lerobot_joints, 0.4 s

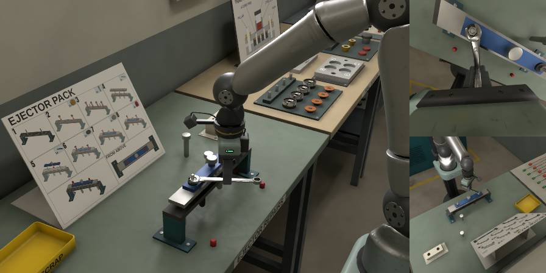R joints 31 15 36 121 -12 48 -19, 446 3 137, 0 0 -100, 51 -86 0, 13. Torso joints 516. Camera 11 841 795, 44 -74 -50, -86 -52 1
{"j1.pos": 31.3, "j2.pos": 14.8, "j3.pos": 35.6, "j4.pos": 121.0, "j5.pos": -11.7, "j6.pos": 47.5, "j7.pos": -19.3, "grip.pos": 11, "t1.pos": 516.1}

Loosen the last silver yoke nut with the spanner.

{"j1.pos": 31.7, "j2.pos": 13.4, "j3.pos": 35.4, "j4.pos": 122.4, "j5.pos": -10.6, "j6.pos": 47.0, "j7.pos": -18.6, "grip.pos": 0, "t1.pos": 516.1}
